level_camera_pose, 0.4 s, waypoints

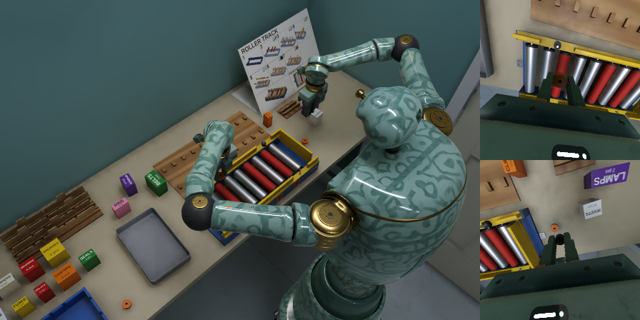R 280 1138 1134, 0 100 0, 74 0 68, 16. L -50 1138 827, 0 100 0, 74 1 68, 26. Base. Camera 2134, 1 79 62, 100 -1 0
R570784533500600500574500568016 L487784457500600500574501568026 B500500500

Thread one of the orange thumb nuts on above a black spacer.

R563787513500600500574500568000 L487785457500600500574500568000
